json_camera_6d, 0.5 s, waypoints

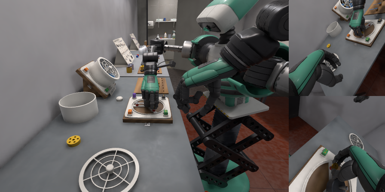R 44 41 669, 2 90 43, -3 43 -90, 14, tips 15 32 124, 24 60 125, 6 60 125, -10 43 56, -22 42 51. L 127 32 364, 2 90 44, 87 20 -44, 24, tips 15 -27 124, 24 -67 125, 6 -66 125, -10 -41 66, -21 -39 60. Camera 1237, -1 -90 -43
{"right": {"position": [0.044, 0.041, 0.669], "rotation": [0.999, -0.004, -0.035, -0.030, 0.430, -0.902], "gripper": 0.014, "thumb": [0.015, 0.032, 0.124], "index": [0.024, 0.060, 0.125], "middle": [0.006, 0.060, 0.125], "ring": [-0.010, 0.043, 0.056], "little": [-0.022, 0.042, 0.051]}, "left": {"position": [0.127, 0.032, 0.364], "rotation": [0.488, -0.393, 0.780, 0.873, 0.202, -0.444], "gripper": 0.024, "thumb": [0.015, -0.027, 0.124], "index": [0.024, -0.067, 0.125], "middle": [0.006, -0.066, 0.125], "ring": [-0.010, -0.041, 0.066], "little": [-0.021, -0.039, 0.060]}}

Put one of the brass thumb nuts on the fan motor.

{"right": {"position": [0.045, 0.043, 0.670], "rotation": [0.940, 0.126, -0.318, -0.341, 0.413, -0.845], "gripper": 0.000, "thumb": [0.016, 0.040, 0.122], "index": [0.023, 0.054, 0.123], "middle": [0.006, 0.057, 0.124], "ring": [-0.010, 0.043, 0.056], "little": [-0.021, 0.041, 0.051]}, "left": {"position": [0.127, 0.032, 0.364], "rotation": [0.477, -0.397, 0.784, 0.879, 0.198, -0.435], "gripper": 0.025, "thumb": [0.015, -0.027, 0.124], "index": [0.024, -0.067, 0.125], "middle": [0.006, -0.067, 0.125], "ring": [-0.010, -0.041, 0.066], "little": [-0.021, -0.039, 0.060]}}
